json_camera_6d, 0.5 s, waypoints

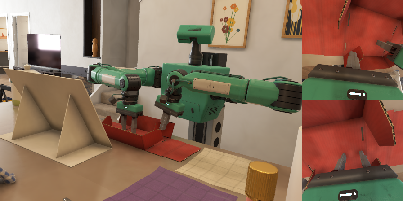R -97 130 1092, -6 98 20, -81 -16 57, 44. L 49 106 1026, -26 90 34, -76 -41 51, 0. Base. Camera 1286, 6 -98 -20
{"right": {"position": [-0.097, 0.130, 1.092], "rotation": [-0.589, 0.128, -0.798, -0.807, -0.161, 0.569], "gripper": 0.044}, "left": {"position": [0.049, 0.106, 1.026], "rotation": [-0.600, 0.128, -0.790, -0.758, -0.408, 0.510], "gripper": 0.000}, "base": [0.000, 0.000, 0.000]}

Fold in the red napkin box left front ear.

{"right": {"position": [-0.100, 0.146, 1.094], "rotation": [-0.589, 0.131, -0.797, -0.806, -0.159, 0.570], "gripper": 0.044}, "left": {"position": [0.056, 0.100, 1.008], "rotation": [-0.600, 0.130, -0.790, -0.758, -0.408, 0.509], "gripper": 0.000}, "base": [0.000, 0.000, 0.000]}
